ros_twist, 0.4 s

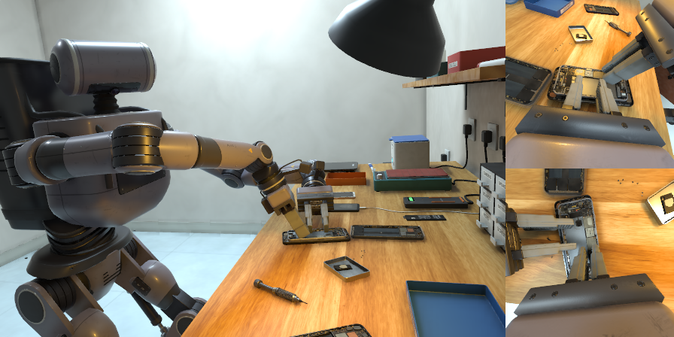R 576 -24 28, 44 10 -89, 23 -97 1, 11. L 608 19 25, 15 -87 -47, -99 -17 -1, 28. Camera 729 -835 339, -30 94 -18, 95 29 -9

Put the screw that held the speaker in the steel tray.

right_twist: {linear: {x: 0.001, y: 0.001, z: -0.012}, angular: {x: 0.00, y: 0.00, z: 0.00}}
right_gripper: {position: 0.011}
left_twist: {linear: {x: 0.000, y: 0.000, z: 0.000}, angular: {x: 0.00, y: 0.00, z: 0.00}}
left_gripper: {position: 0.028}
